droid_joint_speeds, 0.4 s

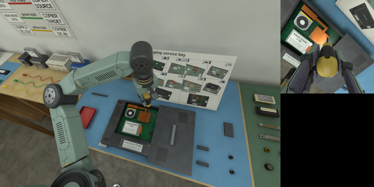R joints -41 110 63 106 62 109 64, 619 -117 1064, 1 0 -100, 67 -75 0, 31. Torso joints 619. Base. Camera 342 -226 1562, 50 25 -83, 28 -95 -12

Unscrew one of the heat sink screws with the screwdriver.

[-0.01, 0.02, 0.01, 0.00, -0.01, -0.02, 2.19, 1.00, -0.002, 0.000, 0.000, 0.000]
